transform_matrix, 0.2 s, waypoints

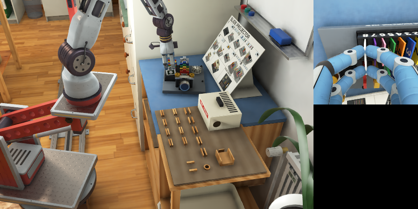R 640 307 103, 14 2 -99, -9 100 1, 0, tips 19 -8 146, 18 7 147, -18 8 146, -18 -7 147. Base. Camera 821 -1081 924, -14 78 -61, 99 17 -1
matrix: -0.986 -0.090 0.142 0.640 -0.088 0.996 0.019 0.307 -0.143 0.006 -0.990 0.103; gripper: 0.000; thumb: 0.019 -0.008 0.146; index: 0.018 0.007 0.147; middle: -0.018 0.008 0.146; ring: -0.018 -0.007 0.147
base: 0.000 0.000 0.000

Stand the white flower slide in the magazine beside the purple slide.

matrix: -0.986 -0.090 0.142 0.638 -0.089 0.996 0.019 0.307 -0.143 0.006 -0.990 0.102; thumb: 0.019 -0.003 0.144; index: 0.018 -0.002 0.143; middle: -0.018 -0.001 0.142; ring: -0.018 0.001 0.143
